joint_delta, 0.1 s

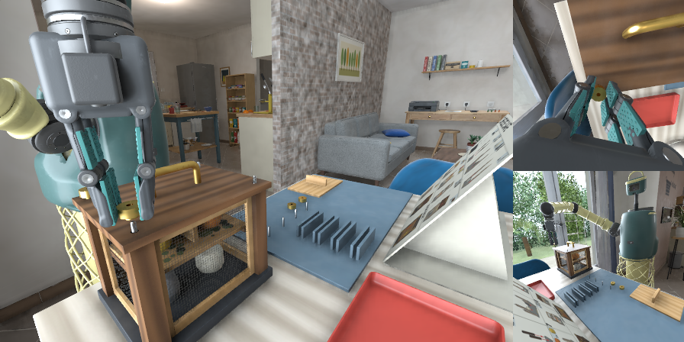R joints 145 50 35 97 -60 -80 -113, 733 -412 232, 1 0 -100, 63 78 0, 21. Torso joints 489. Base. Camera 970 -546 328, -49 82 -29, 86 50 -3

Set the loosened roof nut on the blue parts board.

R514479505494524489531491 B500500500
